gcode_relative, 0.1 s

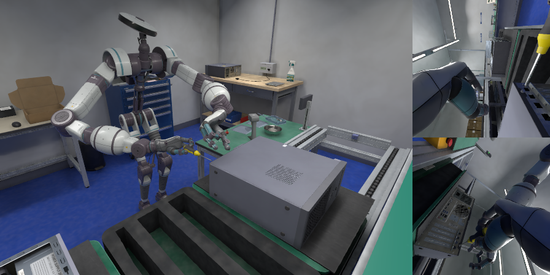R 836 -247 1006, 99 1 13, -3 98 19, 14, tips 22 39 153, 34 73 154, 9 74 154. L 1054 -262 1108, 83 -28 -48, 13 94 -32, 24, tips 21 -27 153, 22 -89 155, 9 -54 93. Base. Camera 1582 -840 1496, -66 63 -41, 69 72 -1

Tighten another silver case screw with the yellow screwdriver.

T1 G91 G1 X0.0 Y-0.4 Z0.2 A-12.0 B-0.1 C-0.1 S0.6
T2 G91 G1 X0.0 Y0.0 Z0.0 A0.0 B0.0 C0.0 S23.7
